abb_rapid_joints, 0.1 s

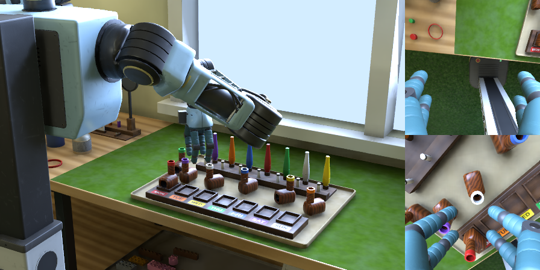R joints 43 37 -56 106 -124 100 13, 436 -150 886, 0 0 -100, -75 -66 0, 39, tips 19 -27 131, 19 28 131, -19 27 131, -19 -27 131. L joints 94 62 -76 136 -75 101 -14, 323 181 1087, 0 0 -100, 0 -100 0, 112, tips 19 66 131, 19 -66 131, -19 -66 131, -19 66 131. Torso joints 738. Base. Camera -828 -816 1439, 84 43 -33, 46 -89 -1
T_ROB_R: MoveAbsJ [43.2,37.2,-55.8,106.3,-123.9,100.3,13.3], vmax, fine, tool0;
T_ROB_R: g_MoveTo 38.9;
T_ROB_R: Set_thumb [18.6,-27.2,130.8];
T_ROB_R: Set_index [18.6,27.9,131.1];
T_ROB_R: Set_middle [-18.6,27.1,130.9];
T_ROB_R: Set_ring [-18.6,-27.2,130.9];
T_ROB_L: MoveAbsJ [94.3,61.6,-75.9,136.4,-75.5,100.7,-13.6], vmax, fine, tool0;
T_ROB_L: g_MoveTo 111.7;
T_ROB_L: Set_thumb [18.6,66.1,131.0];
T_ROB_L: Set_index [18.6,-66.1,131.1];
T_ROB_L: Set_middle [-18.6,-66.1,131.1];
T_ROB_L: Set_ring [-18.6,66.1,131.0];
Set_torso [738.0];
Set_base [0.0,0.0,0.0];

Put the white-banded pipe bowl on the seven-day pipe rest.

T_ROB_R: MoveAbsJ [41.7,38.5,-55.3,105.8,-124.7,98.8,15.9], vmax, fine, tool0;
T_ROB_R: g_MoveTo 39.4;
T_ROB_R: Set_thumb [18.6,-28.1,130.7];
T_ROB_R: Set_index [18.6,27.9,130.7];
T_ROB_R: Set_middle [-18.6,27.0,130.7];
T_ROB_R: Set_ring [-18.6,-27.0,130.7];
T_ROB_L: MoveAbsJ [94.3,61.6,-76.0,136.3,-75.5,100.7,-13.6], vmax, fine, tool0;
